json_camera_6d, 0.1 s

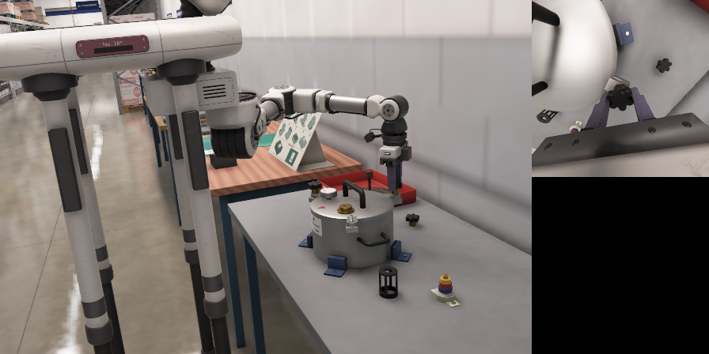R 375 21 1470, 9 95 29, 55 -29 79, 39. Base. Camera 660, -9 -95 -29
{"arm": {"position": [0.375, 0.021, 1.470], "rotation": [-0.833, -0.088, 0.546, 0.546, -0.288, 0.787], "gripper": 0.039}, "base": [0.000, 0.000, 0.000]}

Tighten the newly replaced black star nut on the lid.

{"arm": {"position": [0.375, 0.021, 1.471], "rotation": [-0.464, -0.217, 0.859, 0.881, -0.209, 0.424], "gripper": 0.001}, "base": [0.000, 0.000, 0.000]}
